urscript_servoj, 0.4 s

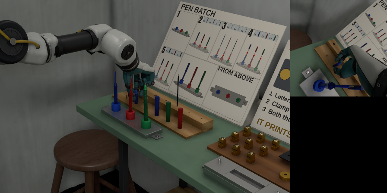R joints 23 17 63 29 -47 -21, 565 -360 39, 7 1 -100, 99 13 7, 18, tips 15 31 124, 24 63 126, 6 64 125, -10 40 66, -21 39 60. Torso joints 436. Base. Camera -444 -1088 579, 75 52 -40, 57 -82 0
servoj([0.3978, 0.3007, 1.0974, 0.5111, -0.8210, -0.3640])
rq_move(207)
set_thumb([0.015, 0.031, 0.124])
set_index([0.024, 0.063, 0.126])
set_middle([0.006, 0.064, 0.125])
set_ring([-0.010, 0.040, 0.066])
set_little([-0.021, 0.039, 0.060])
set_torso([0.436])
set_base([0.000, 0.000, 0.0000])

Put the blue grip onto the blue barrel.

servoj([0.3978, 0.3011, 1.0981, 0.5102, -0.8210, -0.3632])
rq_move(233)
set_thumb([0.015, 0.035, 0.124])
set_index([0.024, 0.056, 0.125])
set_middle([0.006, 0.058, 0.125])
set_ring([-0.010, 0.041, 0.066])
set_little([-0.022, 0.039, 0.059])
set_base([0.000, 0.000, 0.0001])
